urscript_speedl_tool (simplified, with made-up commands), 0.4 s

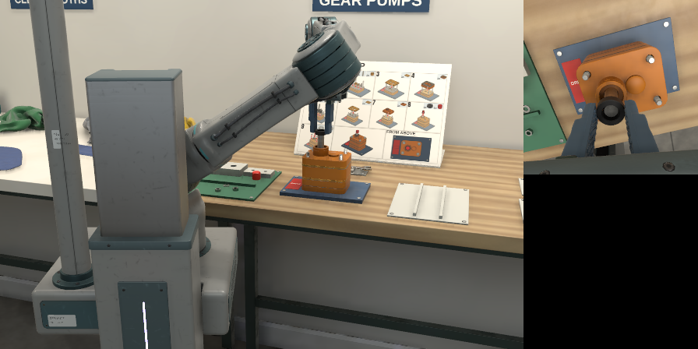R 139 340 1405, 0 100 -1, 88 0 -48, 27. Camera 492, 0 31 95, 100 1 0

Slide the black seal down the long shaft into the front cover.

speedl(in_tool([0.000, 0.000, 0.022, 0.00, 0.00, 0.00]), a=5)
rq_move(255)
